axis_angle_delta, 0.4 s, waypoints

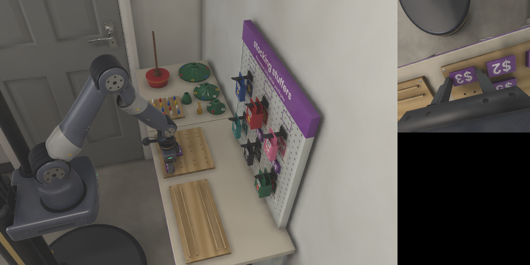R 466 100 16, 0 -1 -100, 2 100 -1, 55. Base. Camera 336 -869 1177, 18 68 -71, 97 -26 0

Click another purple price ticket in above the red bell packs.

position: 0.0 0.0 0.4; rotation: -0.95 -0.23 -0.19 0.1; gripper: 4.5
base: 0.0 0.0 0.0
